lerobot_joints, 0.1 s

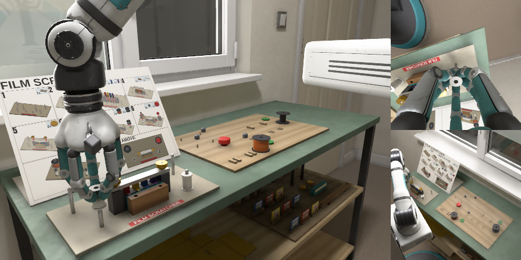R joints -75 57 78 0 45 38, 227 609 849, 0 -1 -100, 81 59 0, 16, tips 0 -15 147, 15 -5 147, 10 13 147, -9 13 148, -16 -5 146. Torso joints 734. Base. Camera -280 626 1103, 88 -37 -29, -39 -92 -2
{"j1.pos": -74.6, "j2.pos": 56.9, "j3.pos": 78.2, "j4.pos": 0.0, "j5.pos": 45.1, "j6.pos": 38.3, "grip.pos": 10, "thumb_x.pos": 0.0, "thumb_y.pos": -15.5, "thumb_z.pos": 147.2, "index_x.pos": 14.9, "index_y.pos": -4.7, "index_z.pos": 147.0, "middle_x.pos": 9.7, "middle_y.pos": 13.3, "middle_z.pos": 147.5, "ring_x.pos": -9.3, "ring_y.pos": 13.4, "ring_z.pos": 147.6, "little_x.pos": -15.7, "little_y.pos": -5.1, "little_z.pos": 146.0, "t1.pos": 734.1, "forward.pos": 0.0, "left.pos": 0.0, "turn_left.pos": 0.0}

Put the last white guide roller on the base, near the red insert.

{"j1.pos": -74.6, "j2.pos": 58.0, "j3.pos": 77.8, "j4.pos": 0.0, "j5.pos": 44.5, "j6.pos": 38.3, "grip.pos": 1, "thumb_x.pos": 0.0, "thumb_y.pos": -2.5, "thumb_z.pos": 140.3, "index_x.pos": -0.5, "index_y.pos": 1.2, "index_z.pos": 137.6, "middle_x.pos": -0.5, "middle_y.pos": -1.5, "middle_z.pos": 137.5, "ring_x.pos": 2.6, "ring_y.pos": -1.6, "ring_z.pos": 136.7, "little_x.pos": -1.7, "little_y.pos": -1.2, "little_z.pos": 138.1, "t1.pos": 734.0, "forward.pos": -0.1, "left.pos": -0.2, "turn_left.pos": 0.0}
